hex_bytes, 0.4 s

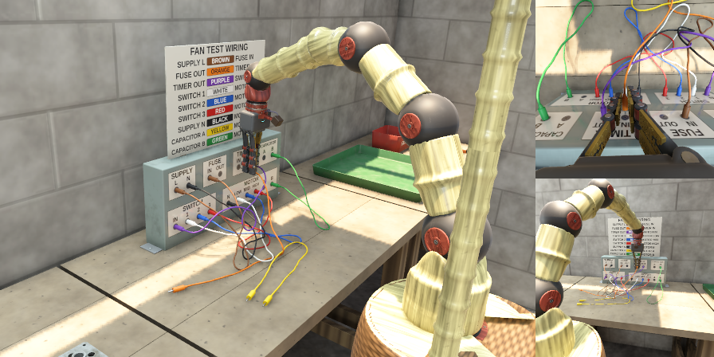R -28 497 1447, -4 100 4, -58 0 -82, 10. Base. Camera 681, 1 35 94, 100 -4 0

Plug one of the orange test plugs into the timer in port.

7BB7F9801800800800FFF800800800
